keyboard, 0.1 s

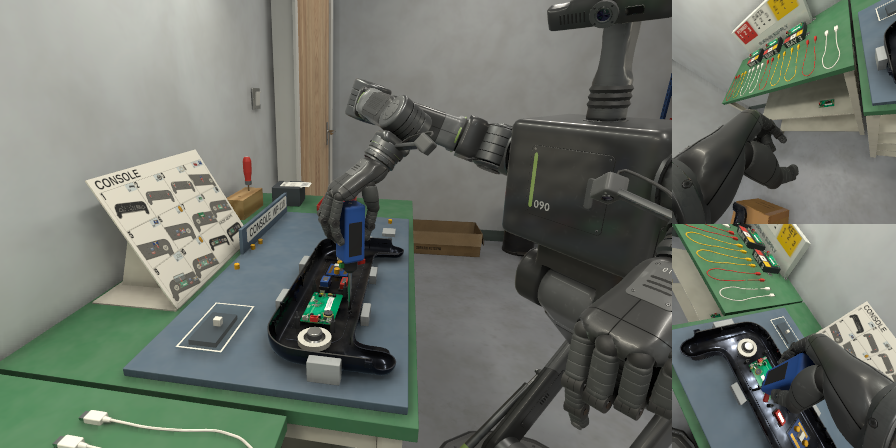R 31 247 666, 1 100 0, -94 1 -34, 36, tips 13 21 124, 21 70 126, 4 73 125, -13 73 120, -28 68 109. L 237 261 281, 1 100 0, 91 -1 41, 24, tips 15 -20 125, 15 -74 126, 6 -44 74, -10 -40 66, -21 -39 59. Base. Camera 428, 0 32 95, 100 -1 0

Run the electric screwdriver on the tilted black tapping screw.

R> a1 x15
